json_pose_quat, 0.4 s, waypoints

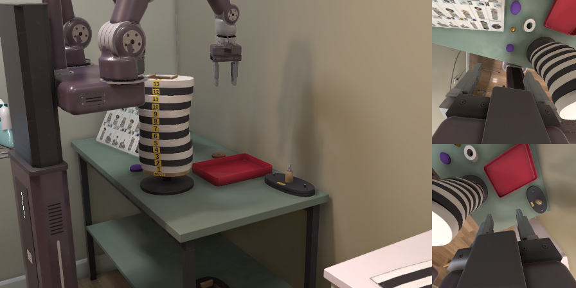R 454 -132 1085, 4 10 -99, 93 -36 0, 51. L 301 233 1082, -1 0 -100, 0 -100 0, 94. Base. Camera -551 -1479 1366, 56 78 -28, 81 -59 -1
{"right": {"position": [0.454, -0.132, 1.085], "rotation": [0.031, -0.825, -0.563, -0.043], "gripper": 0.051}, "left": {"position": [0.301, 0.233, 1.082], "rotation": [0.002, -1.000, 0.000, 0.003], "gripper": 0.094}, "base": [0.000, 0.000, 0.000]}

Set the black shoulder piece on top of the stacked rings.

{"right": {"position": [0.521, -0.204, 0.977], "rotation": [0.023, -0.939, -0.335, -0.077]}, "left": {"position": [0.302, 0.233, 1.082], "rotation": [0.002, -1.000, 0.000, 0.004]}}
